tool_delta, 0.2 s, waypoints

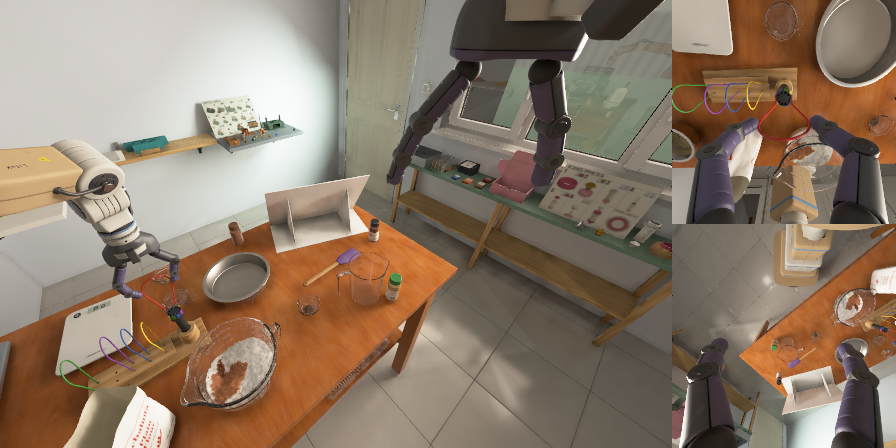R 134 113 229, 0 100 0, -100 0 3, 126, tips 0 -74 146, 0 74 147. L -427 477 374, 1 100 -2, 76 1 64, 60, tips 0 38 146, 0 -38 147. Base. Head 1 38. Camera 726, 0 62 79, 100 0 0

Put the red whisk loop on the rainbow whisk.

R500500500500500500500i500500500 L501501504500500500485t500498500i500503499 B500500500
